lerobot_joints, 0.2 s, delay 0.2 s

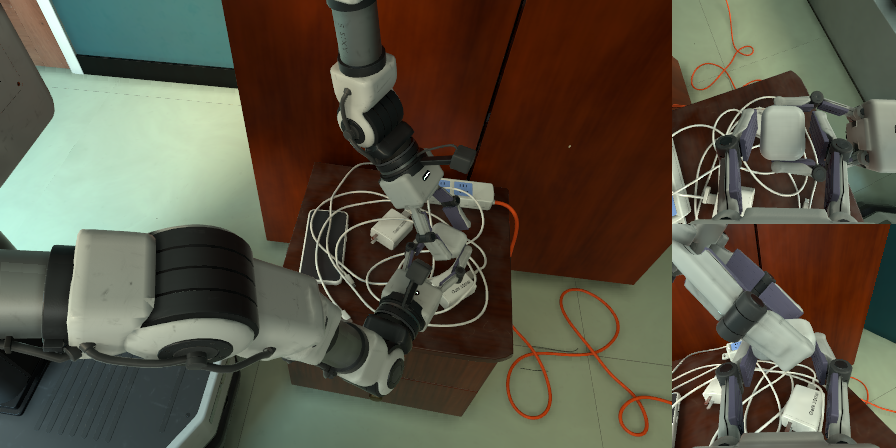R joints 74 -19 49 128 -69 18, 648 146 558, 41 91 0, 91 -41 -1, 53. L joints 110 -7 100 154 -35 9, 652 146 584, 61 -29 -74, -42 -91 0, 54. Torso joints 440. Camera 549 -304 1176, -9 60 -79, 99 15 0
{"right_j1.pos": 74.4, "right_j2.pos": -18.9, "right_j3.pos": 48.7, "right_j4.pos": 128.3, "right_j5.pos": -68.8, "right_j6.pos": 17.6, "right_grip.pos": 55, "left_j1.pos": 109.8, "left_j2.pos": -6.6, "left_j3.pos": 100.2, "left_j4.pos": 154.4, "left_j5.pos": -34.8, "left_j6.pos": 9.0, "left_grip.pos": 56, "t1.pos": 440.4}

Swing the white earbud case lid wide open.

{"right_j1.pos": 74.4, "right_j2.pos": -18.9, "right_j3.pos": 48.7, "right_j4.pos": 128.3, "right_j5.pos": -68.8, "right_j6.pos": 17.6, "right_grip.pos": 45, "left_j1.pos": 110.8, "left_j2.pos": -5.7, "left_j3.pos": 104.0, "left_j4.pos": 155.4, "left_j5.pos": -36.7, "left_j6.pos": 6.7, "left_grip.pos": 56, "t1.pos": 440.4}
